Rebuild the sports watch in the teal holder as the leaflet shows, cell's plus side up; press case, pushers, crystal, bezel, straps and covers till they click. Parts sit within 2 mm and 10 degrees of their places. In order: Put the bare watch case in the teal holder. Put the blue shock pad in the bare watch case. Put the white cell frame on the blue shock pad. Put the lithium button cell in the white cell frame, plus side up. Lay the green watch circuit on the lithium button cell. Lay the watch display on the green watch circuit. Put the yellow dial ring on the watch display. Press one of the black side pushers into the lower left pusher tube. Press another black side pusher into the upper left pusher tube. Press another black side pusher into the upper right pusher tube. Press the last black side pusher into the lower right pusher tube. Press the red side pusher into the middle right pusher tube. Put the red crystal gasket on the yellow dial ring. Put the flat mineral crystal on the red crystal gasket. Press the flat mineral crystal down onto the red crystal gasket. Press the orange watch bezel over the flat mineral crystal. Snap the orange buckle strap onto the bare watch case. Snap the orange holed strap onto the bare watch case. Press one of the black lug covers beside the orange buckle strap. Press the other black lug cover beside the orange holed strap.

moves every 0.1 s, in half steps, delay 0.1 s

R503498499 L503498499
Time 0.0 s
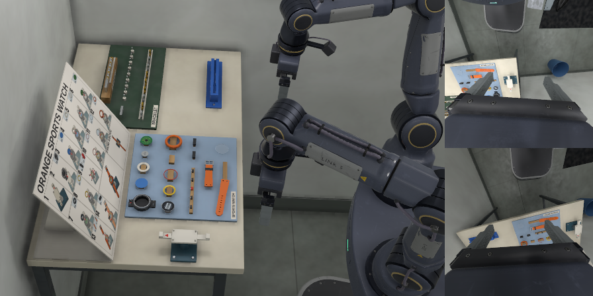C549 R554775543500600500482500402110e630713561 L539767450500600500482500402110e607712411

B501500505
B503499516
B505499532
R500500500 L500500500 B507499546
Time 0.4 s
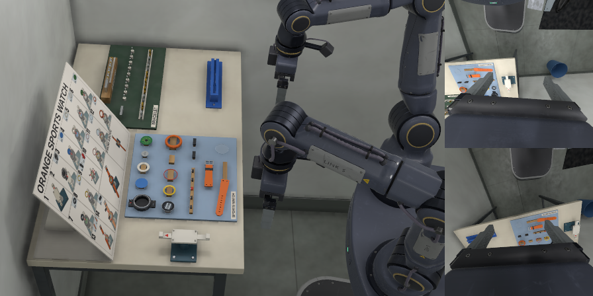C549 R551775540500600500485500401110e628713561 L539767447500600500485500401110e608712411

B509499558
B510498566
B511498569
B511498568
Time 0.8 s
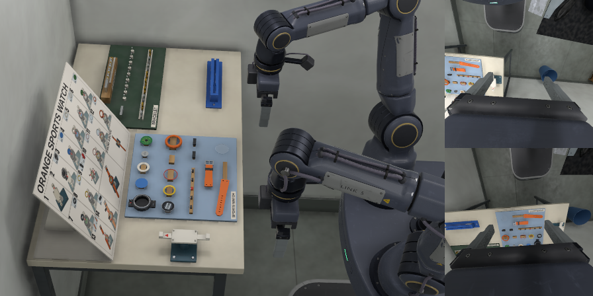C549 R538775523500600500503500400110e611713558 L543767429500600500503500400110e616712406

B510498566
B509499558
B507499545
B505499531
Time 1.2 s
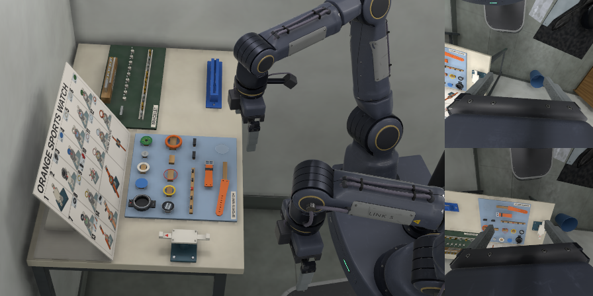C549 R528775504500600500521500402110e592713551 L550767413500600500521500402110e627712403

B502499514
hold
hold
hold
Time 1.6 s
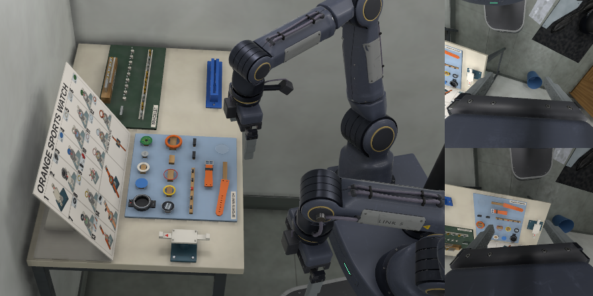C549 R526775500500600500525500403110e587713549 L552767410500600500525500403110e630712403

hold
R483516500500502500500
R461536500500504500496
R437554500500506500500
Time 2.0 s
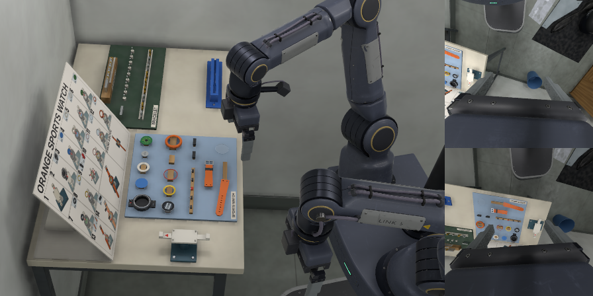C549 R524778500500600500524500403110e586713548 L552767410500600500525500403110e630712403

R420566500500508500478
R408574500499510502500
R401576500499510502474
R401578500499512502500
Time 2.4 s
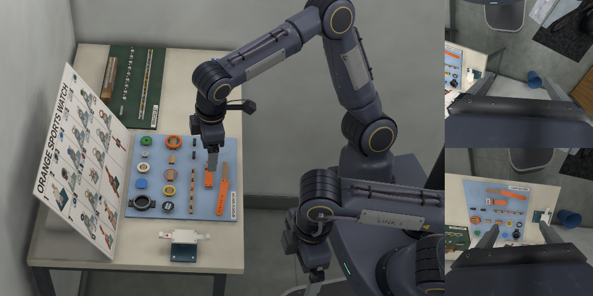C549 R505792499501600500518500402081e572718543 L552767410500600500525500403110e630712403

R402580501502514501482
R403580499501512503500
R405584500501512503500
R414588501499512502500
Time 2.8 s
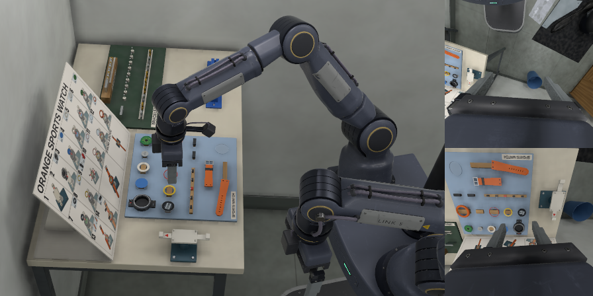C549 R484810499501600500509500400056e553729535 L552767410500600500525500403110e630712403

R425592499499512502500
R444584500501508503500
R461574500501506503500
R480558501
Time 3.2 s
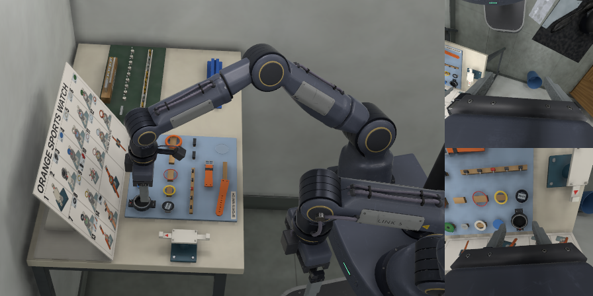C549 R469829499501600500502500400056e539745529 L552767410500600500525500403110e630712403

R493540500499502502500
R498520499
hold
hold
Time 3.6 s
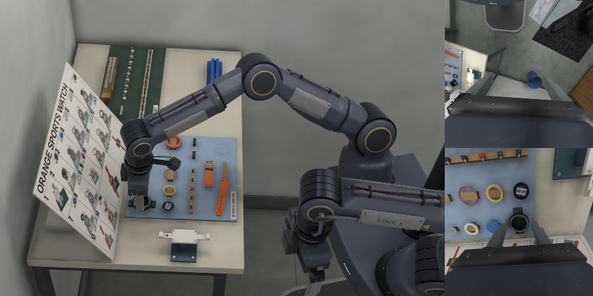C549 R467837499500600500500500400056e535751527 L552767410500600500525500403110e631712403

hold
hold
hold
R504496501
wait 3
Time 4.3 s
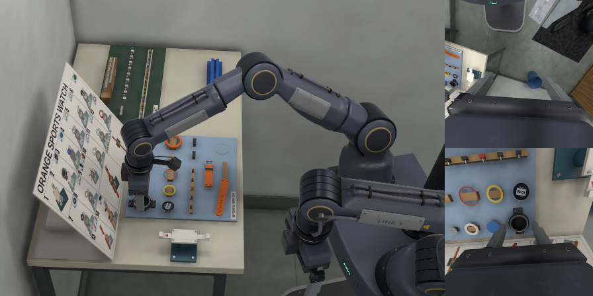C549 R467837499500600500500500400056e535751527 L552767410500600500525500403110e630712403

R503512499
R503522499
R503522502
R502514501
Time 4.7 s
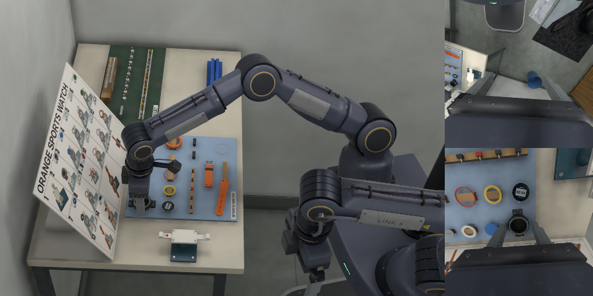C549 R467840499500600500500500400056e535752527 L552767410500600500525500403110e630712403

hold
R503500499
R503500499500502500487
hold
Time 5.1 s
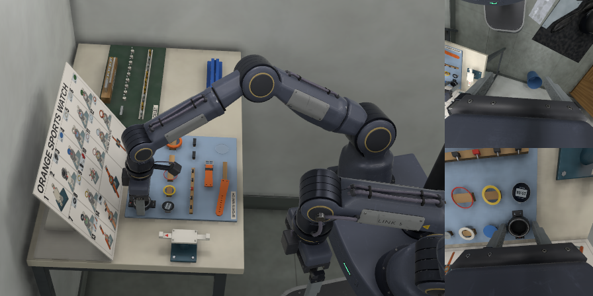C549 R467841499500600500500500400056e534753527 L552767410500600500525500403110e630712403

R502498501
hold
hold
hold
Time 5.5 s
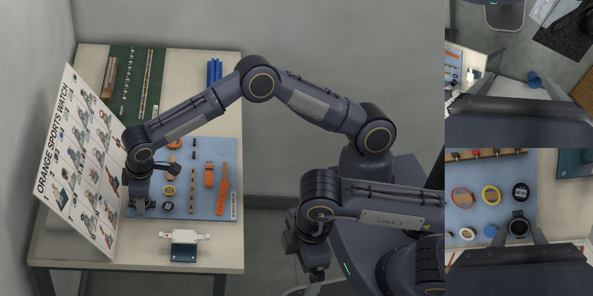C549 R467841499500600500499500400048e534753527 L552767410500600500525500403110e630712403

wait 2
R503484499
R504468498
R514450487
R528440473
